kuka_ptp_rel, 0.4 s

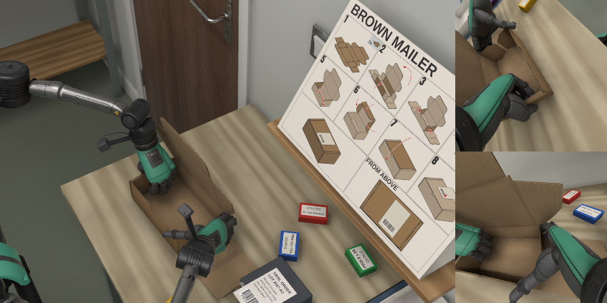R joints 74 62 -84 105 84 -25 59, 535 -101 850, -10 77 -63, 99 0 -16, 96, tips 22 -33 110, 19 126 110, 4 126 112, -13 121 113, -28 117 92. L joints 81 37 -79 91 -95 72 148, 506 85 824, -3 30 -95, -11 95 30, 4, tips 16 -36 123, 21 -54 121, 4 -57 122, -12 -56 119, -27 -58 109. Torso joints 211. Base. Camera 153 -888 2083, 34 57 -74, 85 -52 -1

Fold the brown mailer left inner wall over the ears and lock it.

R: PTP_REL {A1 0.00, A2 -0.02, A3 0.02, A4 -0.08, A5 0.18, A6 -0.01, A7 -0.17}
R: SET_thumb({thumb_x 0.1, thumb_y -1.1, thumb_z -1.2})
R: SET_index({index_x -0.2, index_y 0.1, index_z 0.5})
R: SET_middle({middle_x 0.5, middle_y -1.2, middle_z 0.8})
L: PTP_REL {A1 1.92, A2 -3.63, A3 -2.33, A4 -2.35, A5 -2.49, A6 4.00, A7 2.07}
L: GRIP(0.0)
